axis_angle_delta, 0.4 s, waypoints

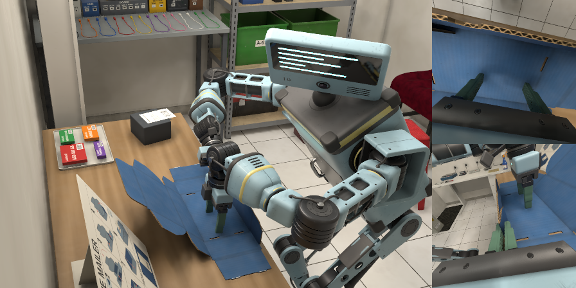R 441 -25 40, 3 93 -38, 100 -1 4, 5. L 523 116 15, 9 0 -100, 3 100 0, 84. Base. Camera 915 1155 917, -30 -81 -51, -94 33 3

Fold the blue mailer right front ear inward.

right position: 0.7 -1.4 -0.1; rotation: 0.75 0.18 0.63 2.5; gripper: 5.5
left position: 0.0 0.2 -1.4; rotation: 0.96 0.27 0.00 1.5; gripper: 8.5
base: 0.0 0.0 0.0
